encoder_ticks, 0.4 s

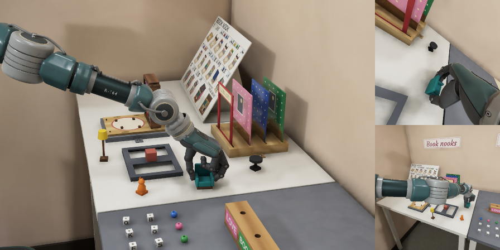R joints 70 39 -92 38 91 -31 1, 724 -377 831, 0 0 -100, 100 -2 0, 40, tips 15 19 124, 24 74 125, 6 74 125, -10 40 59, -21 39 54. Torso joints 744. Base. Camera 533 -1495 1462, 12 91 -40, 99 -13 1
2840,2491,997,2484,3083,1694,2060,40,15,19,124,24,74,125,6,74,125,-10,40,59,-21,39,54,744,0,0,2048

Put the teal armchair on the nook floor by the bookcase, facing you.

2905,2538,893,2630,2954,1692,2318,26,16,44,118,23,61,122,5,62,121,-10,41,57,-21,40,52,744,0,0,2048
